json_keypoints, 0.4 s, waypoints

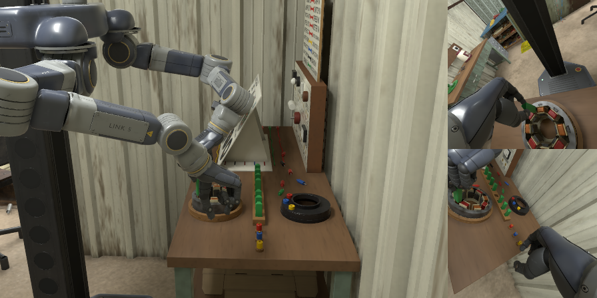R 416 -277 119, 0 0 -100, 82 58 0, 13, tips 15 27 124, 15 67 126, 6 43 74, -10 40 66, -21 39 60. L 342 -56 109, 2 1 -100, 92 38 2, 4, tips 15 -33 124, 16 -58 126, 7 -46 63, -11 -43 56, -22 -42 51. Base. Camera 489 -1177 583, -6 94 -33, 100 6 -1
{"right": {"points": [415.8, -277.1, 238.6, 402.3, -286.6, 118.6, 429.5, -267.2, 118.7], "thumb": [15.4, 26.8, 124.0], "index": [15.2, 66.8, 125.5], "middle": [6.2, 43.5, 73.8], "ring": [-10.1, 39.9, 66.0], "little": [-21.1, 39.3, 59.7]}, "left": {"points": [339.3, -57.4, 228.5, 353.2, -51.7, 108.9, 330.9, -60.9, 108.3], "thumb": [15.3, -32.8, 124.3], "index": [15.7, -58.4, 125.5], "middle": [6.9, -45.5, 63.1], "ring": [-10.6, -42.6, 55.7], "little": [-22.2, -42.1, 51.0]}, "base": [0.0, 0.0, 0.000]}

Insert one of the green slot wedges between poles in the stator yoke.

{"right": {"points": [416.6, -276.3, 238.9, 403.1, -285.7, 118.9, 429.6, -266.8, 118.9], "thumb": [16.0, 26.7, 124.2], "index": [14.9, 66.0, 125.5], "middle": [5.9, 42.0, 72.2], "ring": [-10.2, 39.7, 66.0], "little": [-20.7, 39.4, 59.8]}, "left": {"points": [341.3, -57.1, 218.5, 353.3, -52.4, 98.8, 334.8, -60.0, 98.3], "thumb": [16.1, -40.0, 122.6], "index": [16.9, -51.1, 123.0], "middle": [6.8, -44.6, 63.6], "ring": [-10.8, -42.8, 55.3], "little": [-21.8, -42.2, 51.2]}, "base": [-0.3, 0.3, 0.000]}
